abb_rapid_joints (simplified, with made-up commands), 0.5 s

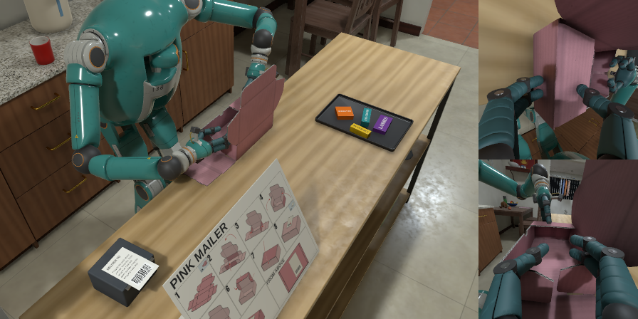R joints 35 38 -8 96 -59 66 -172, 479 -95 79, 8 100 -3, 99 -8 14, 32, tips 0 -23 145, 12 26 147, -12 25 146. L joints 58 64 -34 122 -98 63 -24, 460 97 65, 22 -61 -76, 0 -78 63, 51, tips 0 37 145, 12 -31 146, -12 -31 146. Torso joints 434. Base. Camera 1178 -984 995, -43 60 -68, 81 58 0
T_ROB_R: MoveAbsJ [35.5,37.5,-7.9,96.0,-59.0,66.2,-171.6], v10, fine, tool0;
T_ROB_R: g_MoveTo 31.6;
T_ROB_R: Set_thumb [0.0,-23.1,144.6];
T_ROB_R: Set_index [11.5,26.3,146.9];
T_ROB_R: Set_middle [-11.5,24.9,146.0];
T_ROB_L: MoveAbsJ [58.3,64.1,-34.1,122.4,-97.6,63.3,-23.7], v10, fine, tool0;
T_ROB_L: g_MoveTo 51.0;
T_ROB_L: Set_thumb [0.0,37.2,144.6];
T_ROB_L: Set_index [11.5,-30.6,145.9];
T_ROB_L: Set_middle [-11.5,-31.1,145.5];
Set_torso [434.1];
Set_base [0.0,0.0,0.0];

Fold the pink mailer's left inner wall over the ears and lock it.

T_ROB_R: MoveAbsJ [34.9,36.9,-7.9,95.6,-59.2,66.4,-172.8], v20, fine, tool0;
T_ROB_R: g_MoveTo 37.0;
T_ROB_R: Set_thumb [0.0,-26.9,144.9];
T_ROB_R: Set_index [11.5,25.7,146.5];
T_ROB_R: Set_middle [-11.5,26.2,146.6];
T_ROB_L: MoveAbsJ [72.4,56.7,-47.7,125.4,-112.9,83.3,-9.4], v150, fine, tool0;
T_ROB_L: g_MoveTo 42.0;
T_ROB_L: Set_thumb [0.0,31.5,144.7];
T_ROB_L: Set_index [11.5,-26.7,146.0];
T_ROB_L: Set_middle [-11.5,-25.9,145.8];
Set_torso [433.3];
Set_base [0.0,-0.1,0.0];
